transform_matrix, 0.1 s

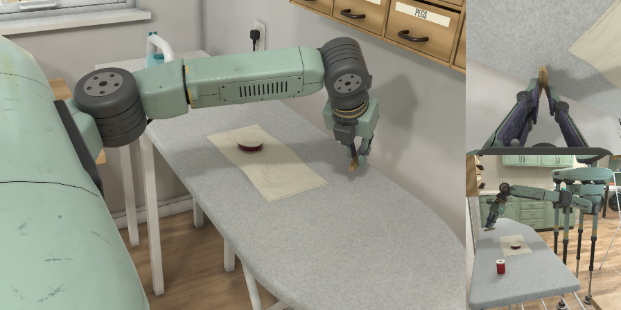R 341 -759 949, 26 -46 -85, 83 55 -4, 14. Camera -326 -158 1429, 78 -39 -49, -44 -90 1
matrix: -0.485 0.835 0.260 0.341 0.700 0.549 -0.456 -0.759 -0.524 -0.039 -0.851 0.949; gripper: 0.014

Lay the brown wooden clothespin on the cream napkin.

matrix: -0.487 0.835 0.255 0.380 0.706 0.548 -0.448 -0.717 -0.514 -0.038 -0.857 0.950; gripper: 0.000
